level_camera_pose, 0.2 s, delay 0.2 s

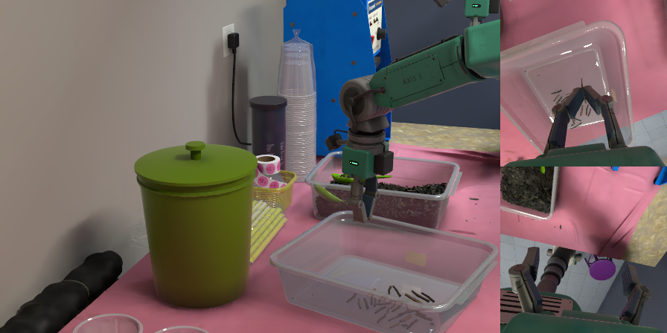R 504 327 1728, 0 100 0, 32 0 95, 116. L 189 526 1254, -1 100 2, 65 -1 76, 2. Base. Camera 645, -1 32 95, 100 2 0
R626582682500600500532500595116 L547631563499600502565499576002 B500500500

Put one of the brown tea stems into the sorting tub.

L547647560500600500553500585000
